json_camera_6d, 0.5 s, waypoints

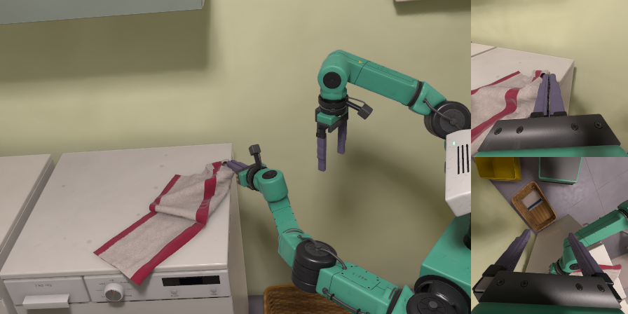R 243 1 1300, 8 83 56, -64 47 -60, 80. L -10 21 1544, -47 -23 85, 86 -34 39, 2. Camera 1799, -8 -83 -56
{"right": {"position": [0.243, 0.001, 1.300], "rotation": [0.762, 0.308, -0.570, -0.642, 0.472, -0.604], "gripper": 0.080}, "left": {"position": [-0.010, 0.021, 1.544], "rotation": [-0.202, -0.913, -0.355, 0.857, -0.341, 0.387], "gripper": 0.002}}

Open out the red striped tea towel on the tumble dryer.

{"right": {"position": [0.243, 0.001, 1.300], "rotation": [0.762, 0.308, -0.569, -0.642, 0.471, -0.605], "gripper": 0.080}, "left": {"position": [0.016, 0.049, 1.595], "rotation": [-0.240, -0.938, -0.252, 0.873, -0.322, 0.367], "gripper": 0.000}}
